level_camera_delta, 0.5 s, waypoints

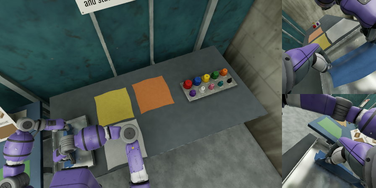R -496 910 78, 0 100 0, -95 0 -30, 0, tips 15 41 125, 23 54 125, 8 53 126, -10 43 55. L -547 905 241, 0 100 0, -95 0 -30, 0, tips 14 -43 122, 16 -58 124, 6 -45 62, -10 -44 55. Base. Camera 989, -7 88 47, 100 8 0

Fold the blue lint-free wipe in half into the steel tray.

R522519507500501499501t503525489i498490496m498487493r500499501 L523521507t504479490i504522490m500500500r500500500 B500500500
